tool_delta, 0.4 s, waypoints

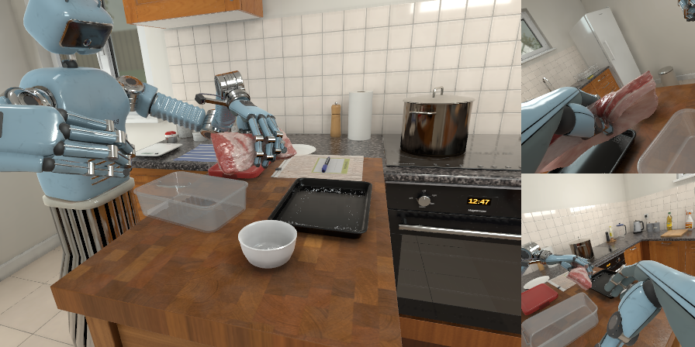R -275 110 438, -19 64 74, 97 0 25, 108, tips 16 23 126, 25 155 127, 7 155 127, -11 156 122, -28 156 103. L -33 206 715, -8 97 -21, -53 14 84, 10, tips 22 -104 114, 28 -132 133, 6 -129 137, -12 -132 123, -28 -154 104. Camera 339, -2 33 94, 100 6 0

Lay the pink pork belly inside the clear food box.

R500500500500500500500i500500500m500500500 L540544511500510551490t501491494i498515502m500502500r500505500l500499500
